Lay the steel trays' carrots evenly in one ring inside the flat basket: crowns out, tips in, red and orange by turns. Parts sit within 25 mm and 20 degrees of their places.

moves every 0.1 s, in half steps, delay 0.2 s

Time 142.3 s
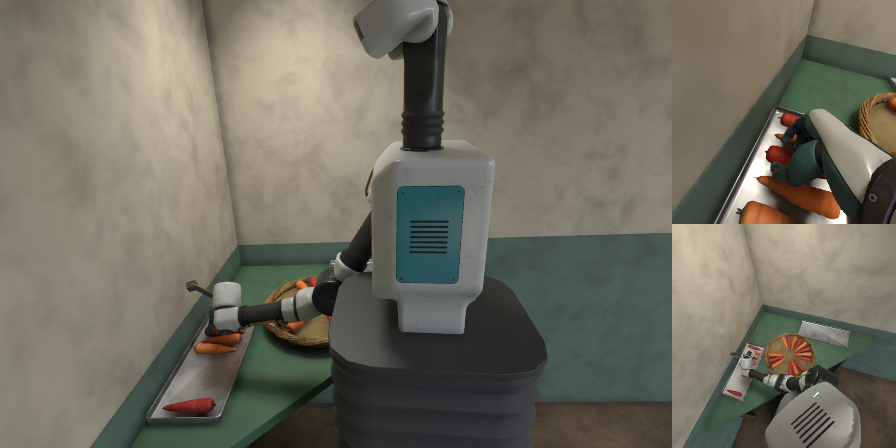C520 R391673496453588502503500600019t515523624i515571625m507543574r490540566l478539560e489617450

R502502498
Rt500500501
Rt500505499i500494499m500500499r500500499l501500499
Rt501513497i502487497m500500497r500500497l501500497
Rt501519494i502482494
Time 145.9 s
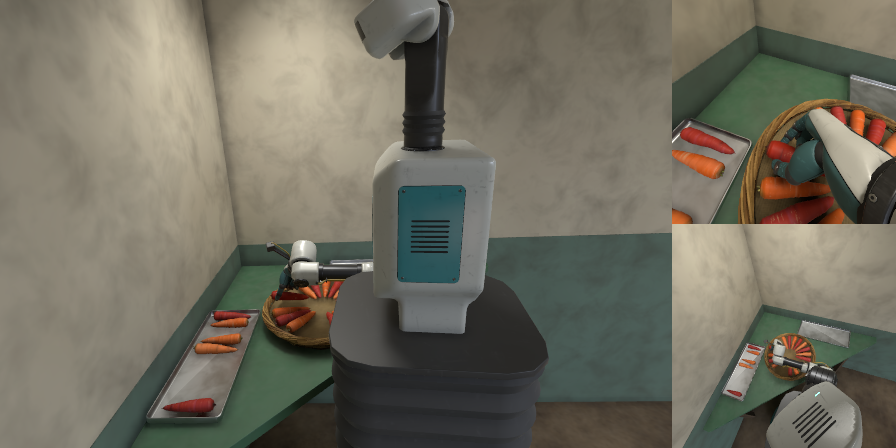C520 R441661520453588488501514599014t515527624i515567625m507545562r490542556l478542551e542620481

R500532498t500505499i501495499
R498520498t500499500i500501500
R498504498t500497500i499503500
R500494498
Rt500498500
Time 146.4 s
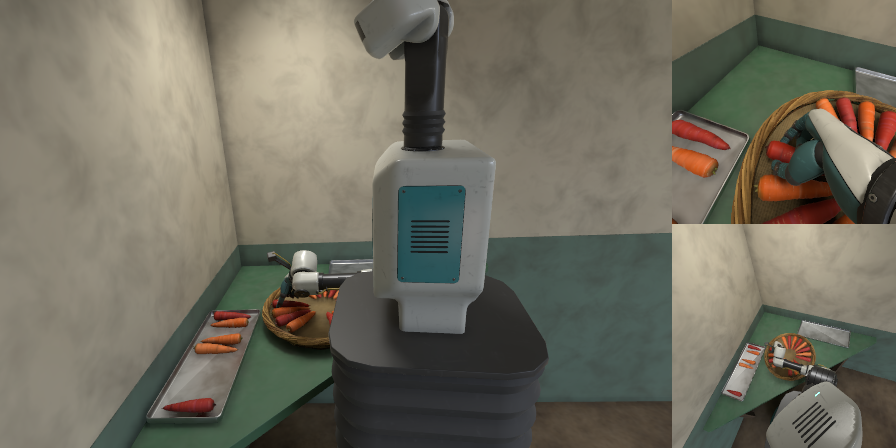C520 R441668520453587488501514599017t515525624i515569625m507545562r490542556l478542551e541621478

Rm500499502r500499502l500499501
Ri500501500m500499507r500499504l500498504
Rm500498507l501497504
Rt500499500m499499507r500499506l501499505
R498490498m499500505
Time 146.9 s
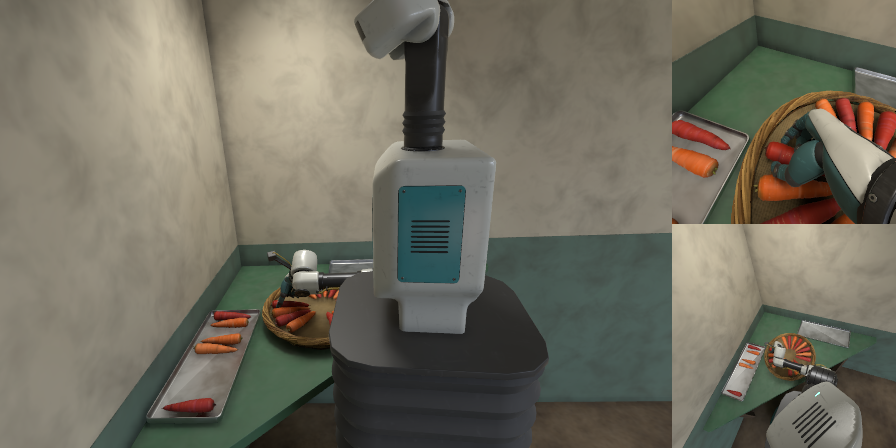C520 R441667521453588488501514599019t515523624i515571625m507543569r490541560l478539554e541621478

R500476498r500499505l501500502
R494460496500492498500m500500502r500500502l500500502
R487450489500478494500m500500502r500500502
R475454483501462490500l500500502
R467472476501448486500m500501501
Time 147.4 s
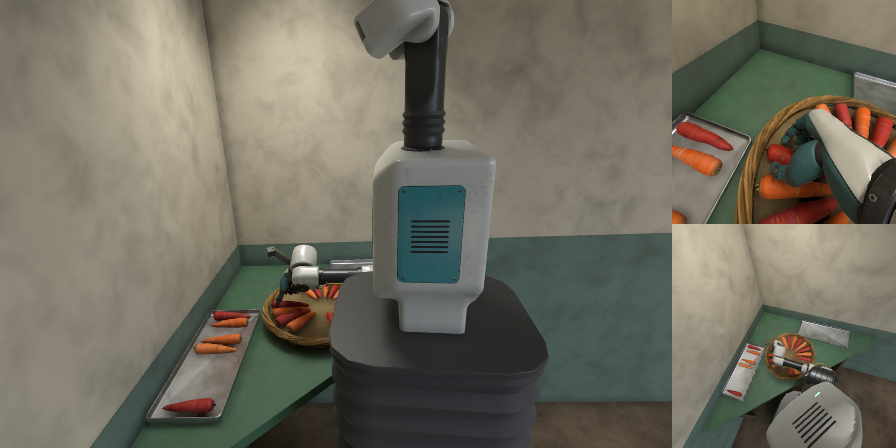C520 R439660519457589484492514599020t515523624i515572625m506543573r490540565l478539558e541620482

R461486474503440484500
R461494472505438484500
R462496470507440484500
R462496470509440484500
R462496470511440487500
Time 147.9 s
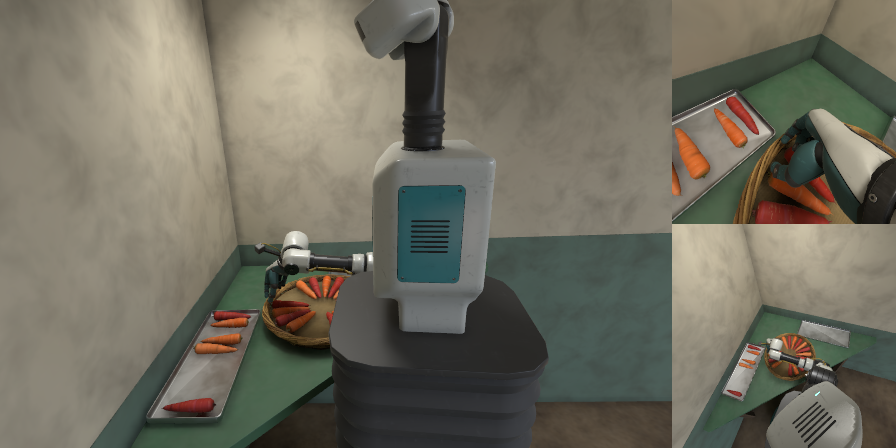C520 R431658512482594471446515583020t515523624i515572625m506544574r490540566l478539559e533618486

R464496468513440489500
R466496468513440489500
R464496468513440491500
R464496466514438493500
R464498464516438493500
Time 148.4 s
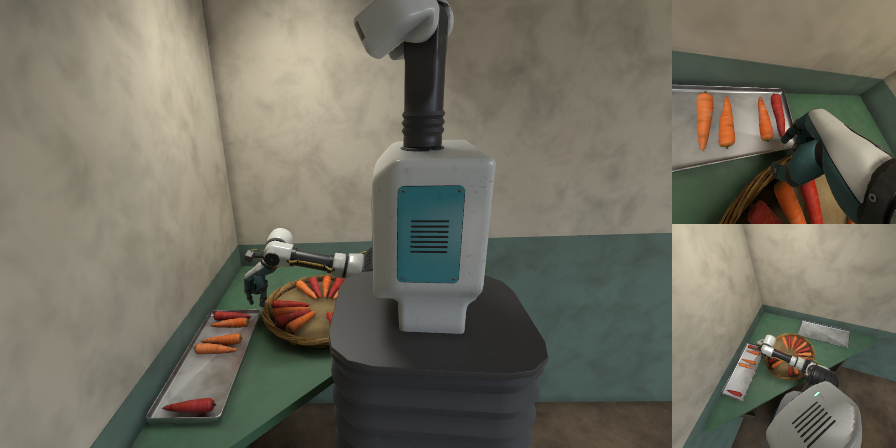C520 R423658505504597477415515550020t515523624i515572625m506544574r490540566l478539559e519619482

R464496464518438495500
R464496464518436497500
R466496462518434499500
R466496462518434501500
R466496462518432503500
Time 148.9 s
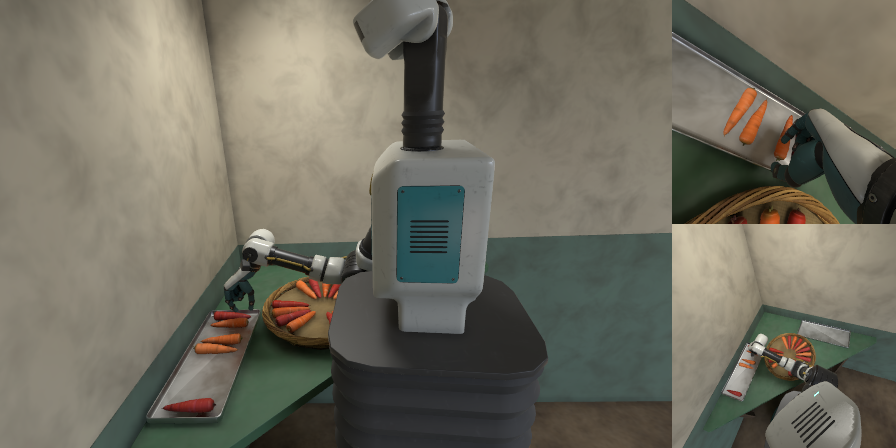C520 R414658497515599497401515499020t515523624i515572625m506544574r490540566l478539559e505619475

R466496462520432505500
R468496462518432507500
R470498462518434509500
R470498464515434511500
R470496464515434511500
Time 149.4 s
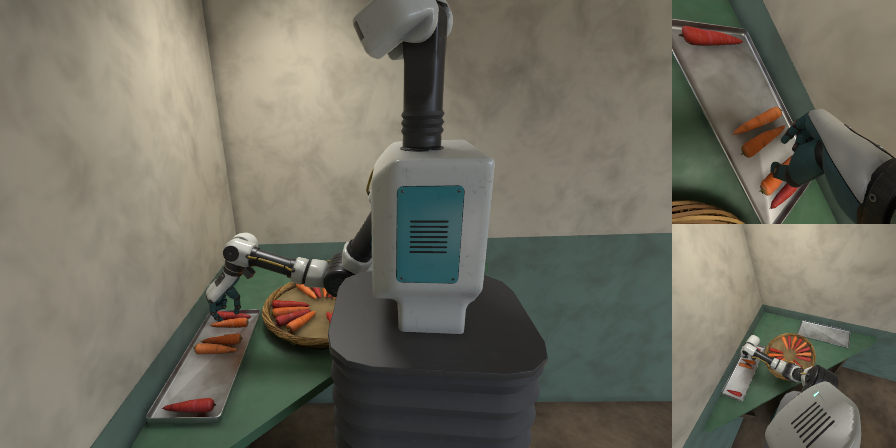C520 R404658488504598522420516442020t515523624i515572625m506544574r490540566l478539559e494617468

R470496466513432513500
R472496466511434515500
R472498466509434517500
R472498466507434518500
R474504471507438516500
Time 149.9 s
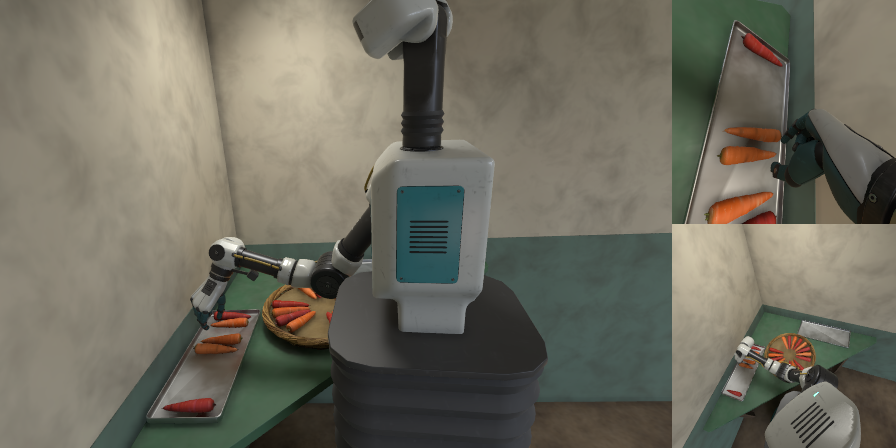C520 R396658481480594527459517410020t515523624i515572625m506544574r490540566l478539559e487613464

R477516477505446514500
R485526483501462510500
R491528489500478506500
R498522494500490504500
hold
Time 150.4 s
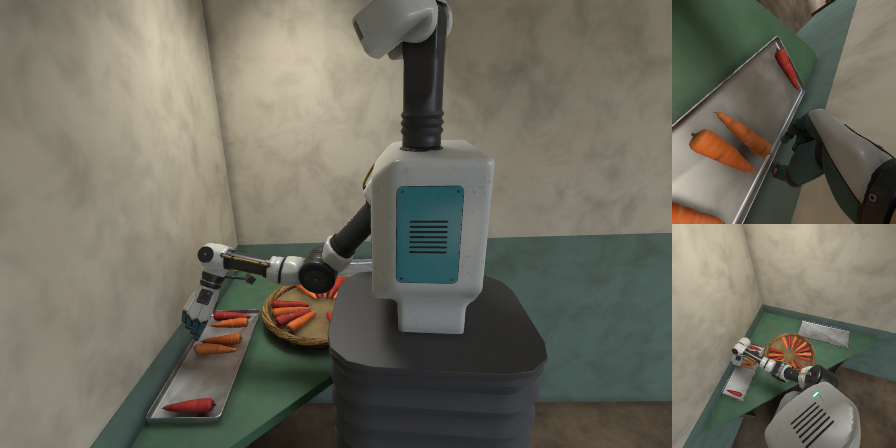C520 R390663475461590517496517402020t515523624i515572625m506544574r490540566l478539559e480609464

hold
hold
hold
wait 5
R502512498
R502530498
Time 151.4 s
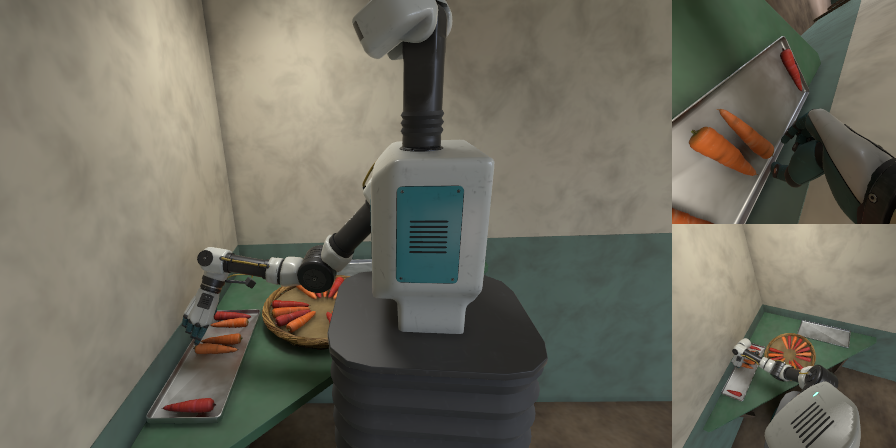C520 R390664475460590517497517401020t515523624i515572625m506544574r490540566l478539559e480609464

R500540498
R500540498
R502530498
R502520496t500504500i500495500
R502508496
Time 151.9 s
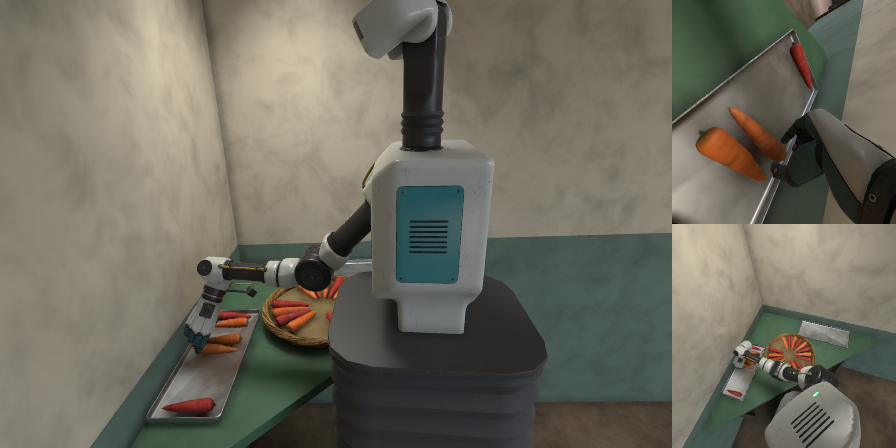C520 R390674475460590517497517401020t515523624i515571625m506544574r490540566l478539559e479607464

R502502498t500504500i500495500
Rt501500500i500499500
Rt501507499i501492498m500500499r500500499l501500499
R502498498t502514496i503484495m500500497r500500497l501500497
Rt502520495i503480494
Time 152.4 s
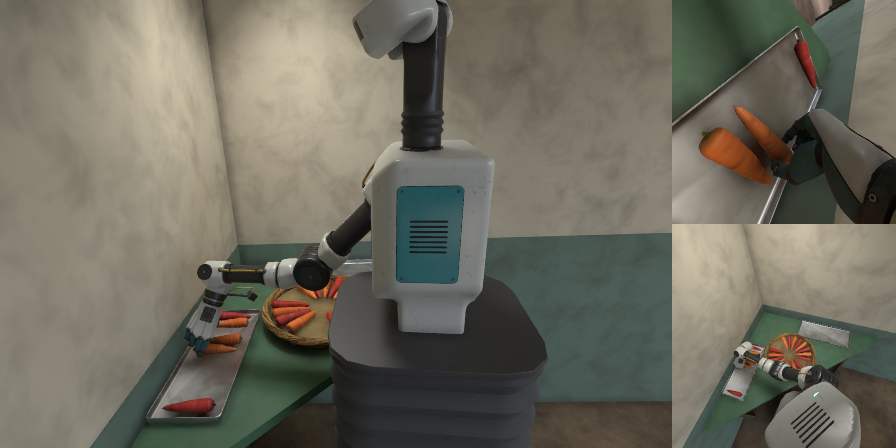C520 R390675475460590517497517401016t515525624i515568625m506544574r490540566l478539559e478607463

Rt502519494m500500497r500500497
R502490498m500500497r500500497l501501498
R502480498t502519494m500500497l501501498
R504458500m500500497r500500497l500501498
R508432504
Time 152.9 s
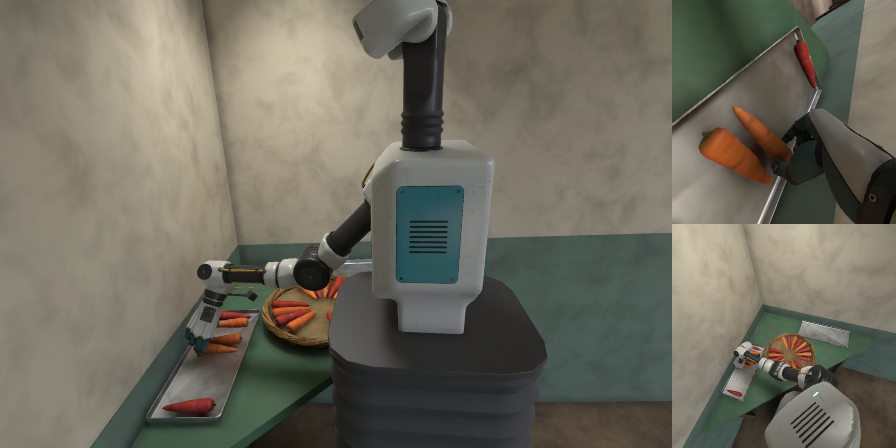C520 R390673475460590517497517401013t515527624i515567625m506544568r490540561l479540555e478607463

R523418523496504500500t501518495i503481494m500500497r500501497l500500498
R549422551492508500500
R572442576488512499500m500500497r500501498l500501498
R583464589486512501500
R589480593484514501500m500501498r500501498l500501499
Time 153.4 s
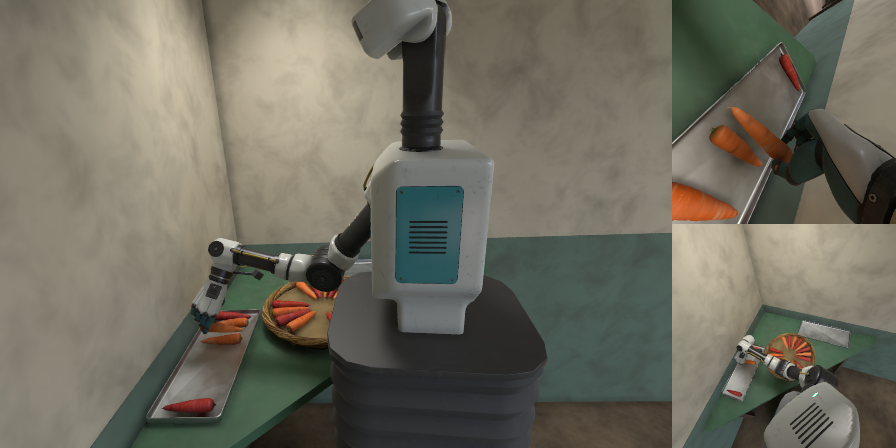C520 R401657487460591514491511401013t515527624i515567625m506544564r490541558l478541552e490612474

R589490593484514503500
R587494591486514503500
R589496593486514503500
R587496591486514503500
R589498593486514503500
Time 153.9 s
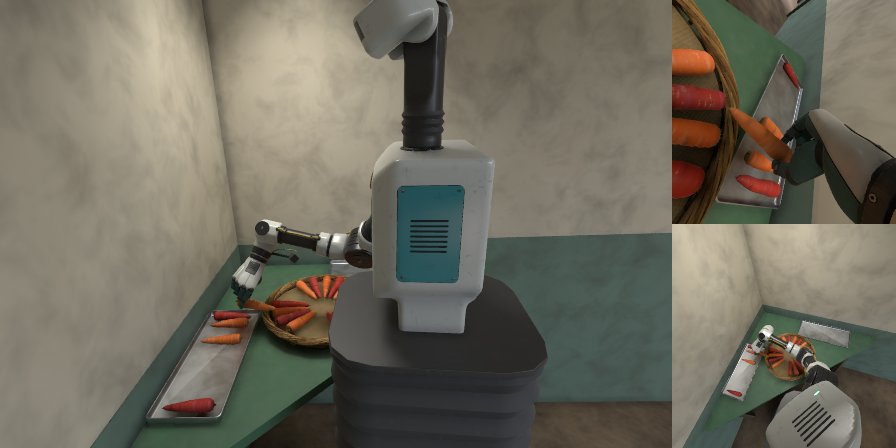C520 R423655511459591507479498402014t515527624i515566625m506545563r490542556l478542551e516607500

R583500589486512503500
R576502578486512503500
R557506559490510501500
R536510534494506502500
R517510515
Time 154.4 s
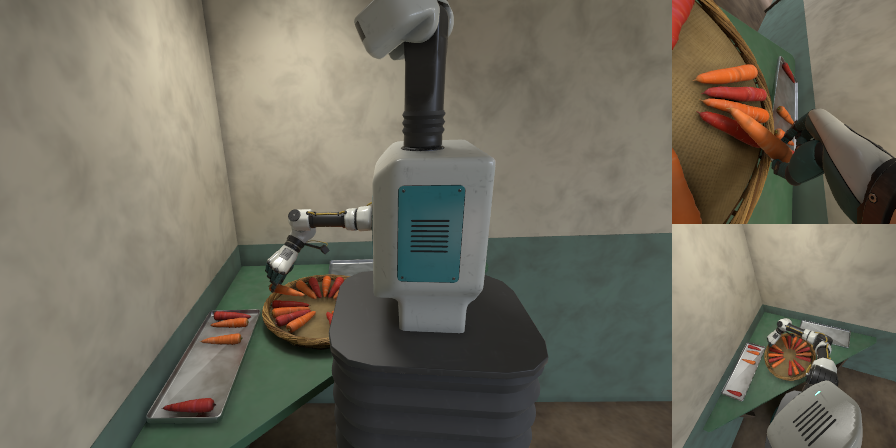C520 R441657530458591502469488406014t515527624i515566625m506545563r490542556l478542551e531591516

hold
hold
hold
hold
hold
R500508498
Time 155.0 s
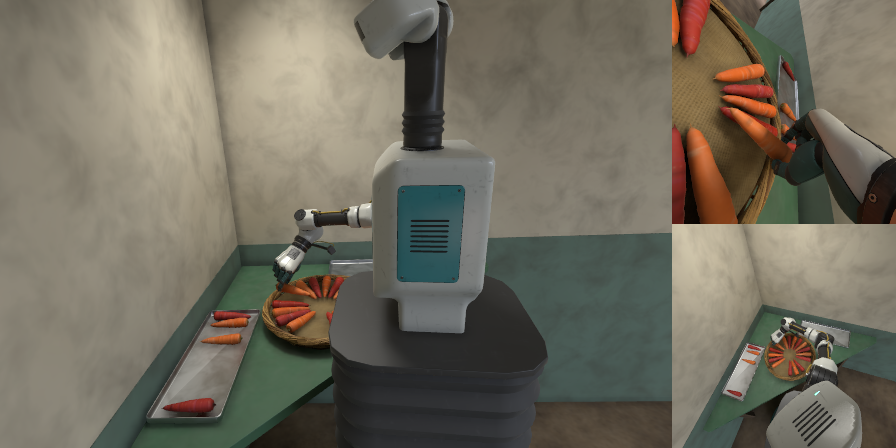C520 R443658532457590501469486406014t515527624i515566625m506545563r490542556l478542551e532590516

R500520498
R500532496
R500538496t502514496i502486496r500501500
R500532496t501505499i501495499
R498520496t500499500i500501500r500499500
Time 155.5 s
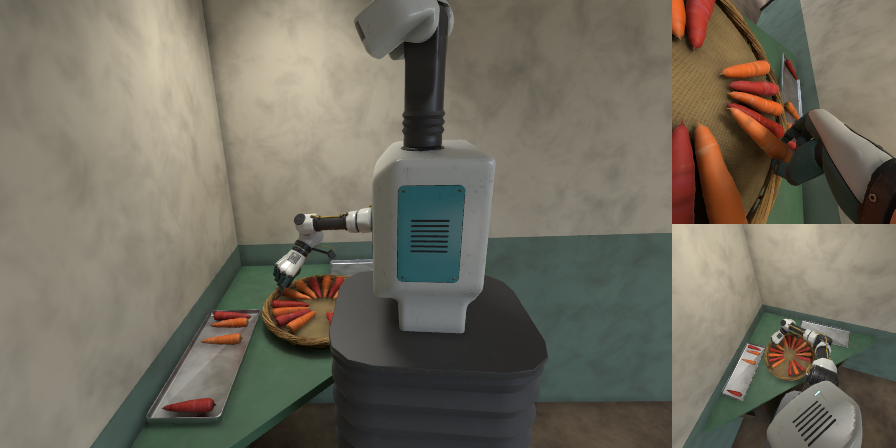C520 R443665532457590501469486406014t515527624i515567625m506545563r490542556l478542551e529595513

R500504498t500497500i500503500r500499500
R502494498
R502490498
Rt500499500i500501500m500499502r500500502l500499501
Rm500499506r500500504
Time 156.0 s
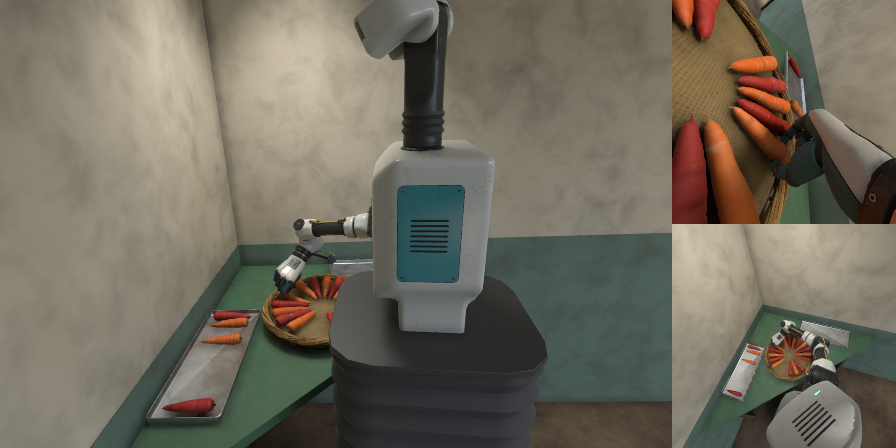C520 R443667532457590501469486406019t515524624i516570625m506545563r490542556l478542551e527596512

Rm500498507r500499503l501498505
Rm500499507r500499506l500500504
R500490498i499501500m500500505l500499503
R500476498m500501504r500500504l500500502
R493462488500498498500
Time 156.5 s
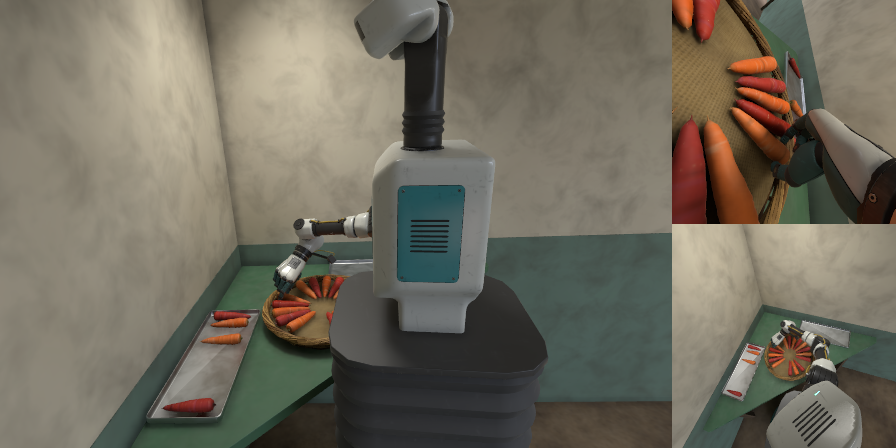C520 R443667532457590501469486406019t515523624i515571625m506543572r490540563l478540556e528596512

R480450467500494494500r500500502l501500502
R459454440503488488500
R439470413503482484500l500500502
R426488394505480482500
R420494388505480480500
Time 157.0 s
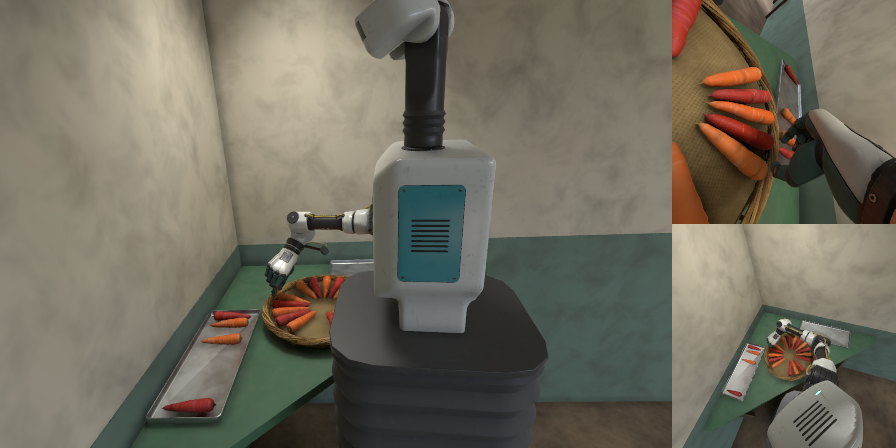C520 R436658521464593499475489404019t515523624i515571625m506543574r490540566l479539558e524598511

R422496390507480478500
R422496390507480478500
R429504400507480482500
R439516413507484484500
R457526436505488488500
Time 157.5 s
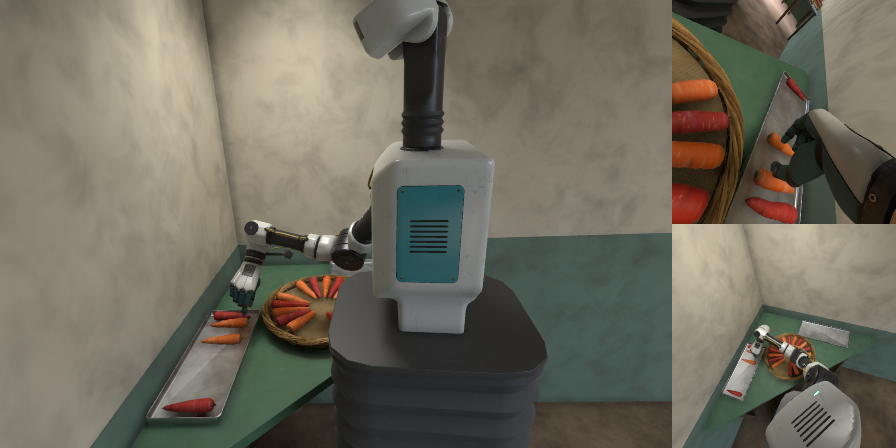C520 R416658494481598499492497400019t515523624i515571625m506543574r490540566l478540559e496609487

R478528465504494494500
R495520488
R502508496
hold
R502498498500500500500
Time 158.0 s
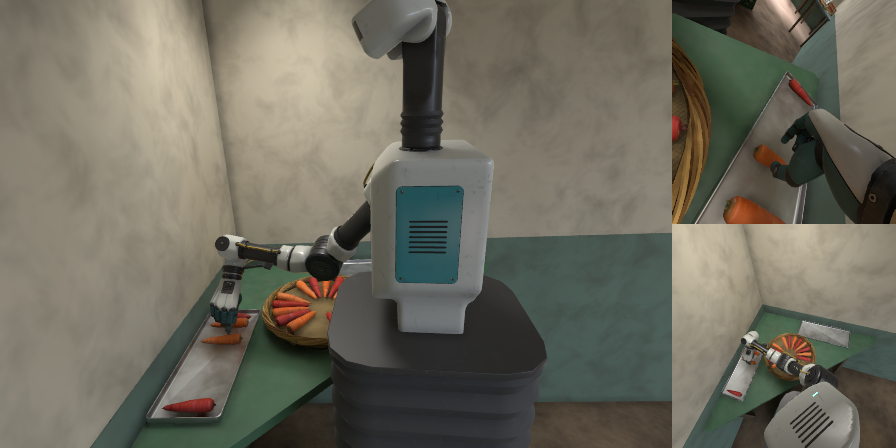C520 R410664485486599501497500400019t515523624i515571625m506543574r490540566l478540559e485607477

hold
hold
R502512498
R502528500500498500500
R504540500
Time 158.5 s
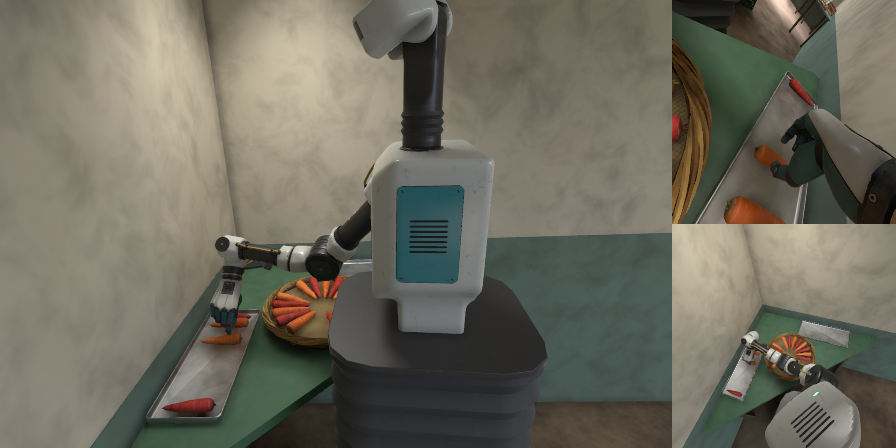C520 R410665485486599501497500400019t515523624i515571625m506543574r490540566l478540559e485607477

R502538498
R502532496
R500520498t500504500i500495500
R502508498
R504502498i500495500
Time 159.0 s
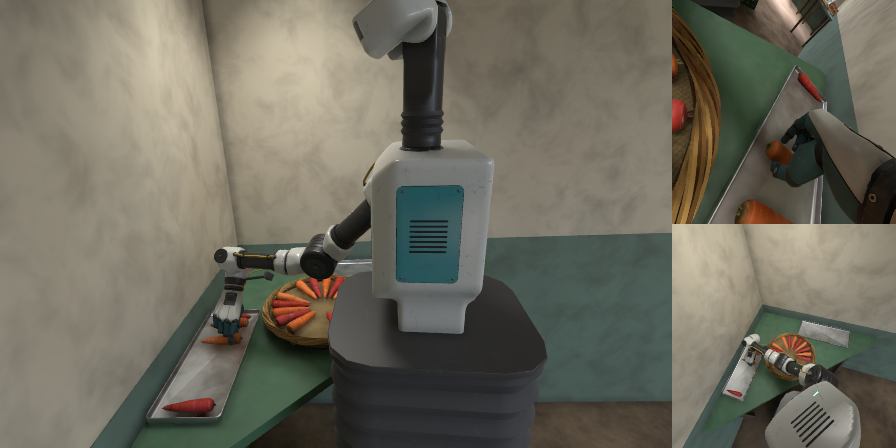C520 R410675485487599500498500400019t515524624i515571625m506543574r490540566l478540559e481605475

Rt500499500i500498500
R502498498t501507499i502491498m500500499r500500499l501500499
Rt501515496i502484495m500500497r500500497l501500497
Rt502520495i503481494
Rm500500497r500500497
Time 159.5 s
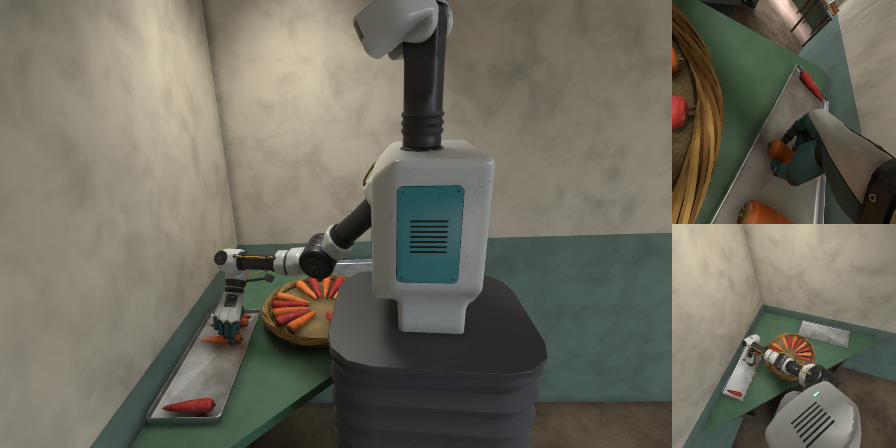C520 R410675486487599500498500400014t515526624i515566625m507543573r490540565l479540558e481605475

R502490498t502520494i503482494m500500497r500500497l500500498
R502482498m500500497l500500498
R502464498m500500497r499500497l500501498
R504440498500502500500
R514426501502510498500m500500497r500501497l500501498
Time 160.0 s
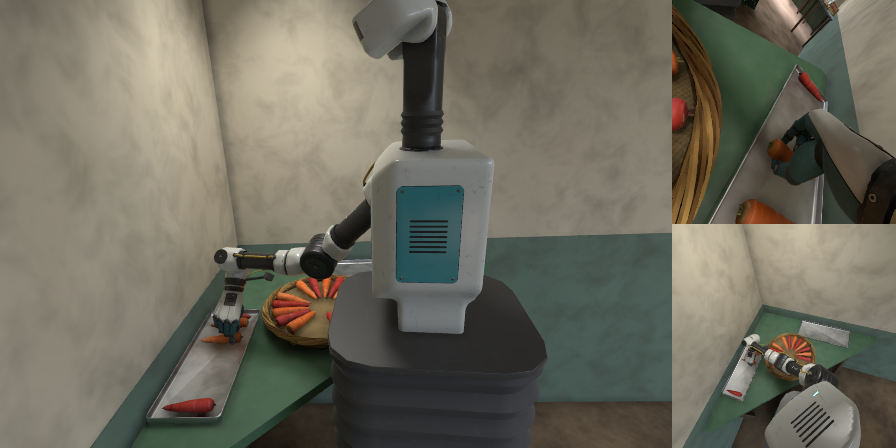C520 R410673486487599500498500400013t515527624i515566625m507544568r490540560l479540555e482606476

R532430504506520494500
R550442505510530493500m500500497r500501498l500501498
R564458505511540491500
R574472506513546491500
R578482504513552491500m500501499r500501499l500500499
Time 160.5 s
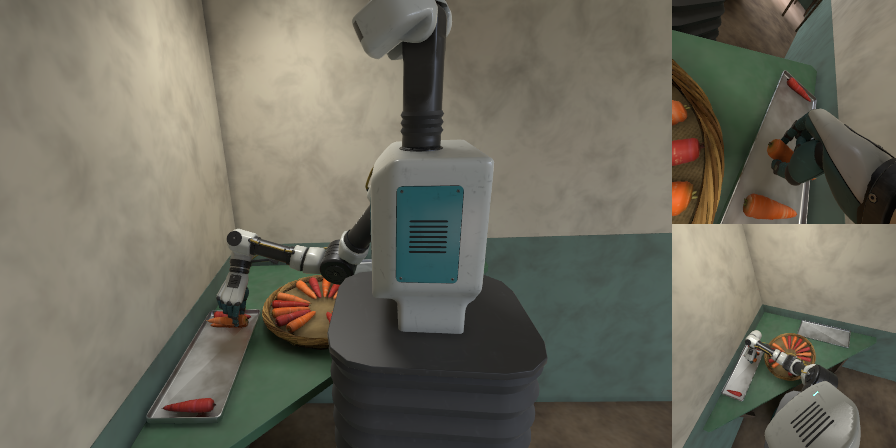C520 R419658487492599509478507403013t515527624i515566625m507544564r490541557l478542552e499614480

R582488500513554491500
R584492498512556493500
R584496496512558497500
R586498495510558499500
R587498491508558500500
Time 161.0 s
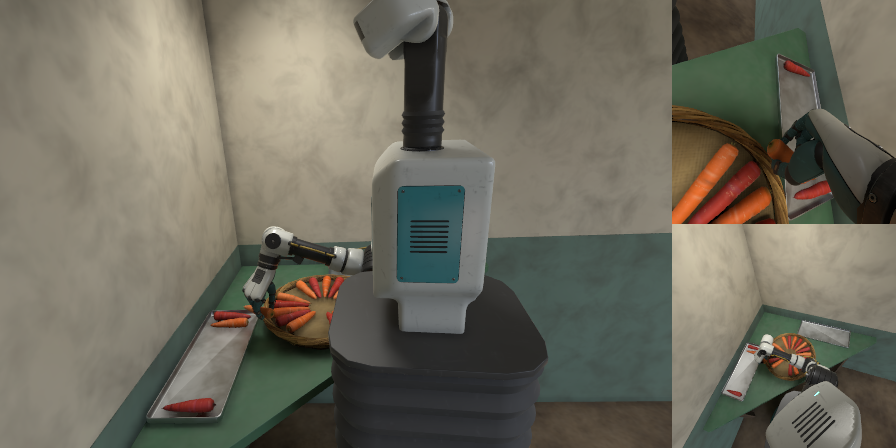C520 R441655489506598521437520425014t515527624i515566625m507545563r490542556l478542551e528618486

R585498488508558502500
R587498485506560504500
R589498481504562506500
R583500478502560508500
R575504476497556510500
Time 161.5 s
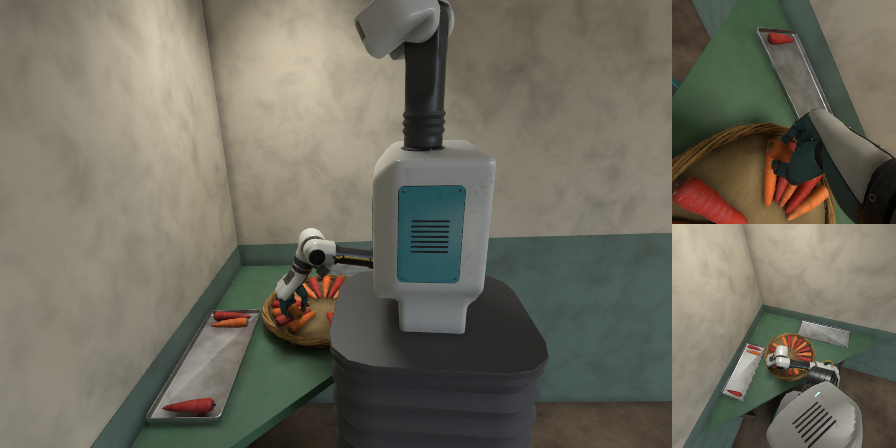C520 R464655486514597520407520468014t515527624i515566625m507545563r490542556l478542551e557614485

R559508481498544508500
R537514486498528504500
R516514493500514502500
hold
R498502498
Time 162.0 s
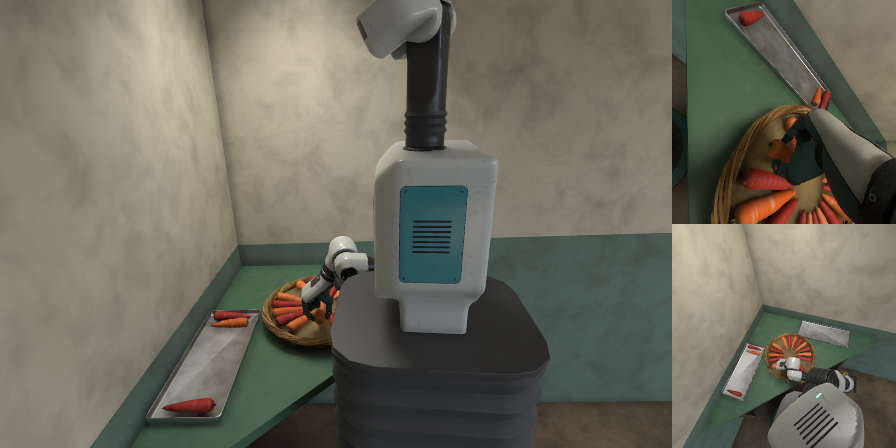C520 R478658482513598514401513501014t515527624i515566625m507545563r490542556l478542551e574612472

hold
hold
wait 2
R496498498
R494500498
hold
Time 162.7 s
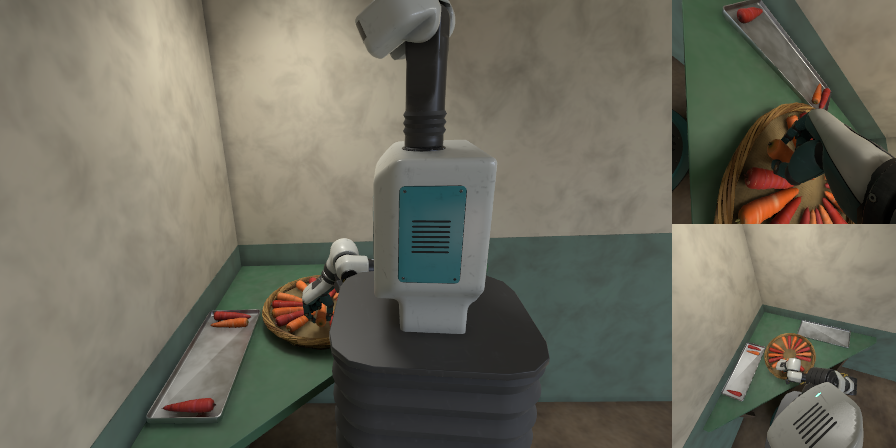C520 R478658482514598514401514501014t515527624i515566625m507545563r490542556l478542551e574612471

hold
hold
R496510496
R496522496
R498534496
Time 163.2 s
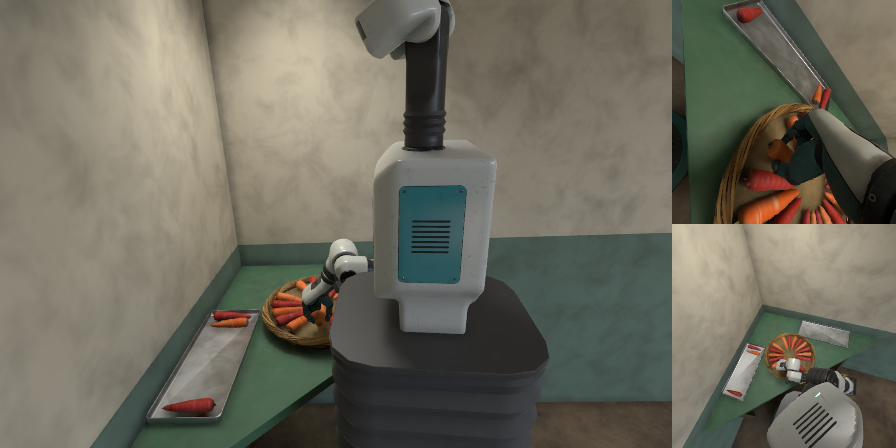C520 R477659482514598514401514501014t515527624i515566625m507545563r490542556l478542551e573613470

R498536498t502515496i502486496r500501499
R498532498t501505499i501495499r500501500
R496520500t500499500i500501500r500499500
R496506500500500500500t500497500i500503500r500499500
R498496498
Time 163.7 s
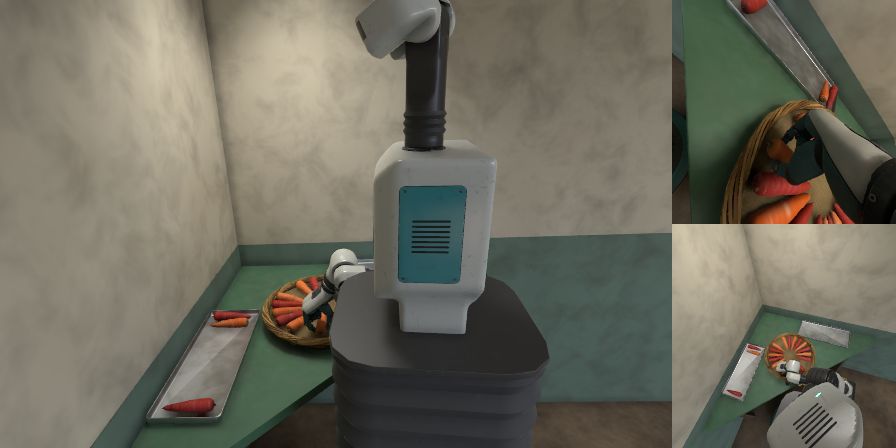C520 R477667482514598514401514501015t516526624i515567625m507545563r490543556l478542551e572615465

hold
Rm500499502r500500502l500499501
Rt500499500m500499506r500499502l500499504
Ri500501500r500499506l500499503
Rm500500506r500499504l501499505
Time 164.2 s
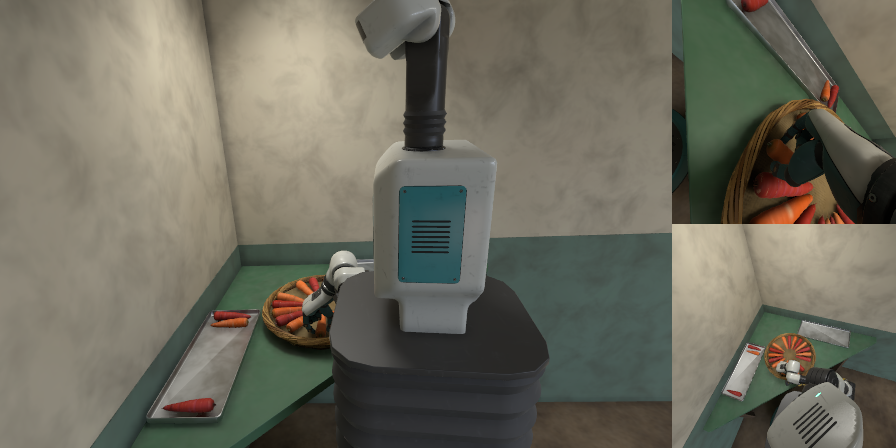C520 R477668482514598514401514501018t516524624i515570625m507544565r490541558l478541552e572615465

R498490498m500500506
R498478498r500500502l500500503
R488462493500494500500l500500502
R471448484498484498500r500500502l500500502
R446452469496470496500r500500502
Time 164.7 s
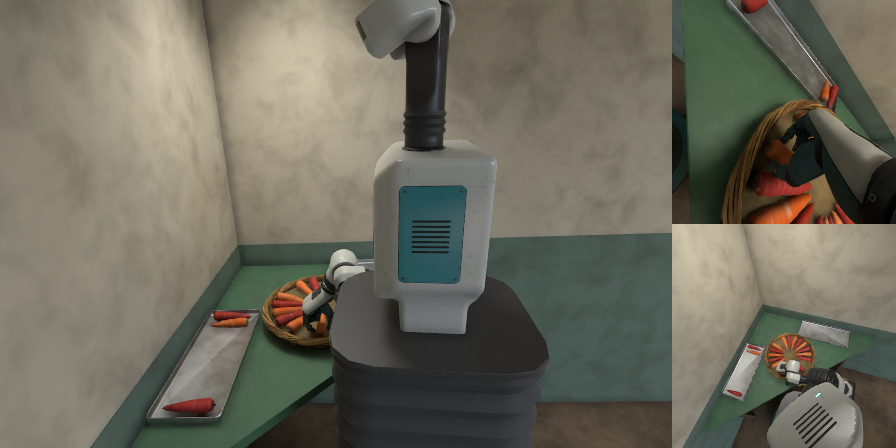C520 R477665482514598514401514500019t515523624i515571625m507543573r491540562l478540557e572614467

R424472454494456494500
R407490439490446495500r500500502l501499501
R398496428486440497500
R396496422484436499500
R396496418482436501500
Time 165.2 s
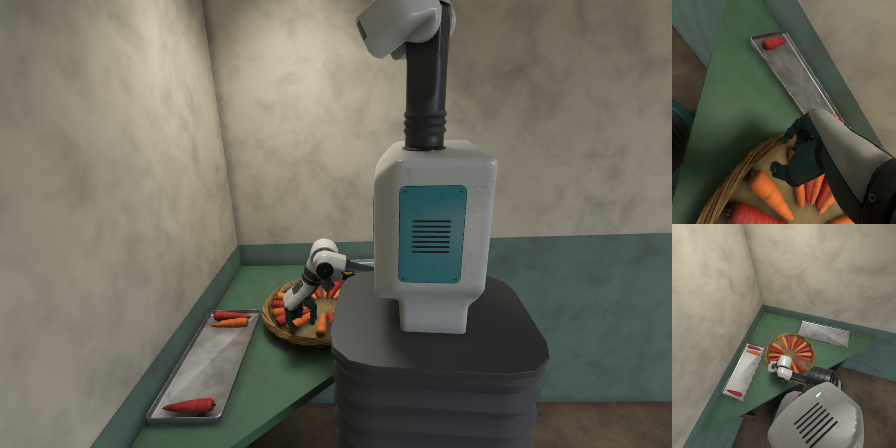C520 R460658471512598513407516466019t515523624i515571625m507543574r491540565l479539560e547626459

R398496414482436503500
R399496412480436505500
R401496409480438507500
R403498407478438509500
R409500407477438511500
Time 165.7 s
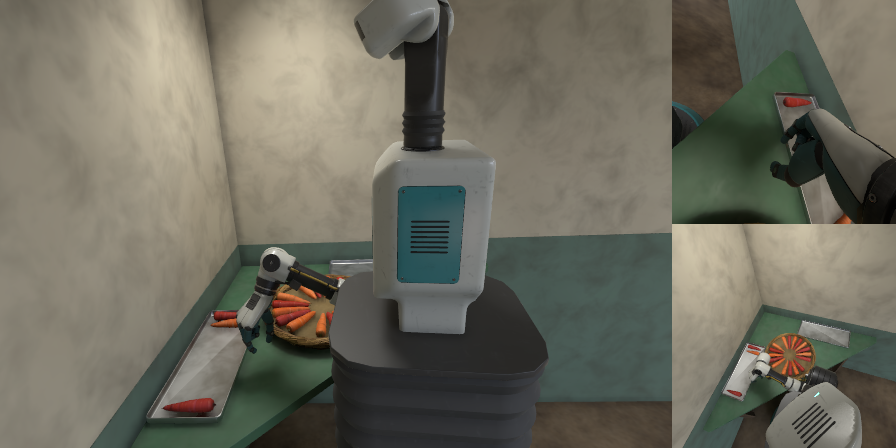C520 R434658450506600502441505420019t515523624i515571625m507543574r491540566l479539560e513626447

R415502409479440511500
R428508420481448511500
R445518435485460509500
R468526458492474508500
R485526477496486504500
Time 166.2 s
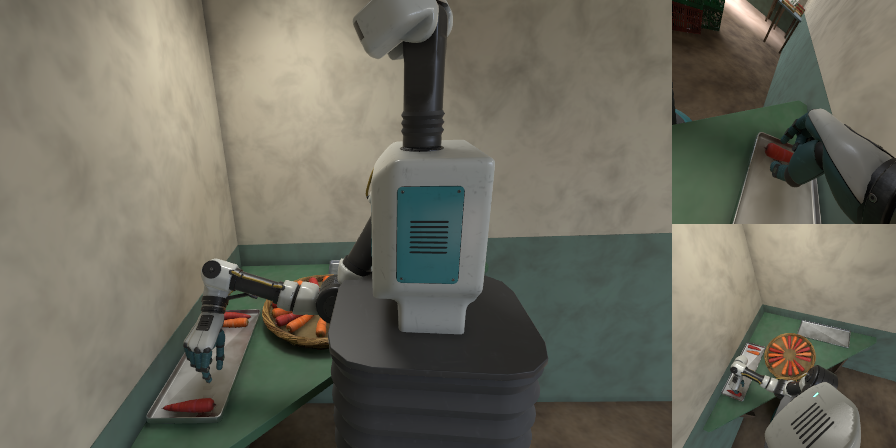C520 R412659427501599486488486402019t515523624i515571625m507543574r491540566l479539560e486615441

R497520490498494502500
hold
hold
hold
hold
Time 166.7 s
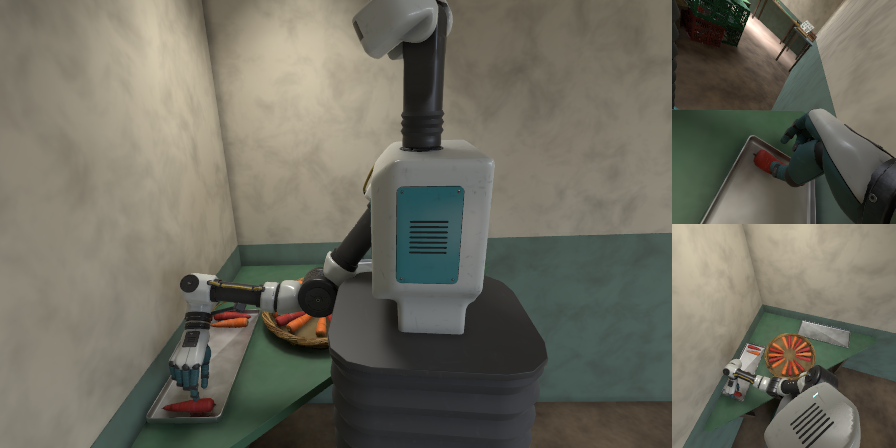C520 R409664422500598482498482402019t515523624i515571625m507543574r491540566l479539560e482612441

hold
R504496500
hold
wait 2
R502514498
R502532500
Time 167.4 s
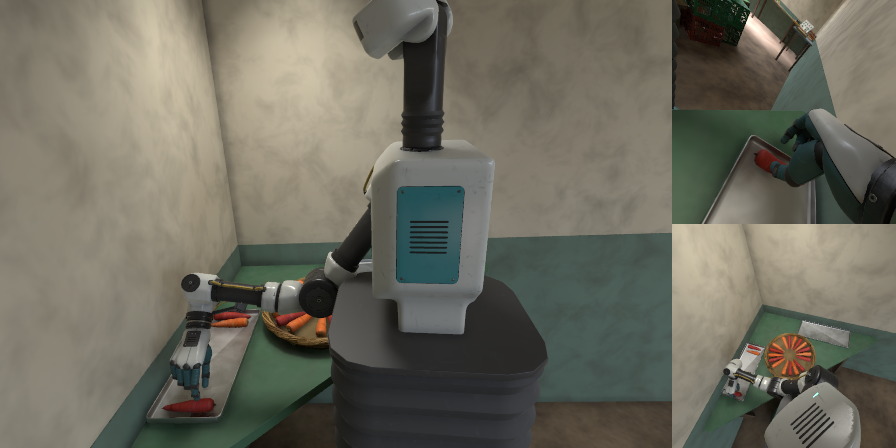C520 R409664423500598483498483402019t515523624i515571625m507543574r491540566l479539560e483613441

R502542500
R502540500
R502530498
R502520498t500504500i500496500
R500510496
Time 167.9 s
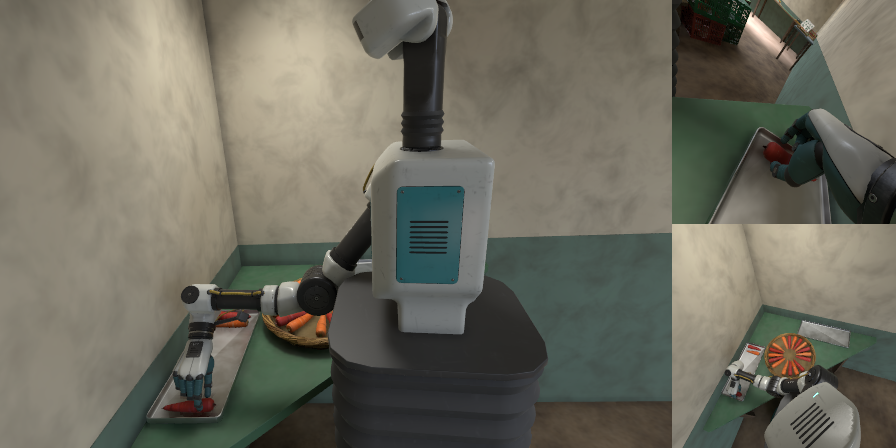C520 R409674423500598482498483402019t515523624i515571625m507543574r491540566l479539560e481612442

Ri500496500
R502498498t499500500i500499500
Rt500507498i501492498m500500499r499500499l500501499
Rt501514496i502485496m500500497r500500497l500500497
Rt502519495i503481494
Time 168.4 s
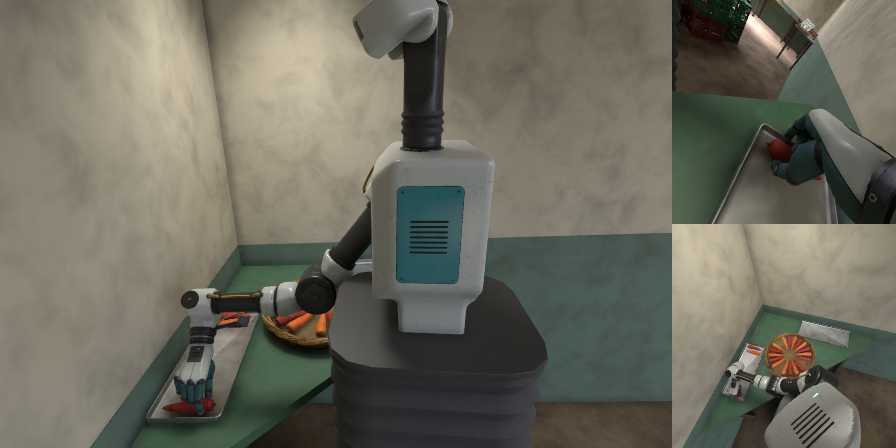C520 R409675423500598483498483402015t515526624i515568625m507543574r490540566l479539560e481611443

Rm500500497r500500497l501500497
R502490498i502482494m500500497r500500497l501501497
R502480498t502518495m500500497
R504460500500502500500m500500497r500500497l500500498
R506436502502504500500m500500497r500500497l500500498
